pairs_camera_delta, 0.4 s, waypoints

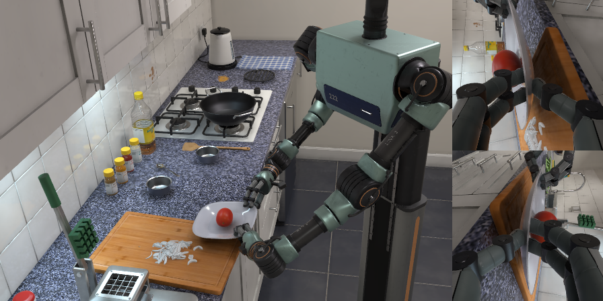R 79 186 1807, -48 64 -60, -21 -74 -63, 0, tips 0 -10 143, 12 6 146, -12 3 145. L 44 265 1675, -32 -16 93, 15 96 22, 0, tips 0 11 144, 12 -6 146, -12 -4 145. Camera 1115, -6 -87 -48

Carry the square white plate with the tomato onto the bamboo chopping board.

R: position x=-124 y=-14 z=-82 rotation rx=+1.2 ry=-15.0 rz=-1.1 grip=+1 thumb thumb_x=+0 thumb_y=+22 thumb_z=-12 index index_x=+0 index_y=-25 index_z=-16 middle middle_x=+0 middle_y=-17 middle_z=-10 | L: position x=-89 y=-13 z=-86 rotation rx=-4.3 ry=-13.4 rz=-2.0 thumb thumb_x=+0 thumb_y=-27 thumb_z=-16 index index_x=+0 index_y=+24 index_z=-14 middle middle_x=+0 middle_y=+20 middle_z=-11
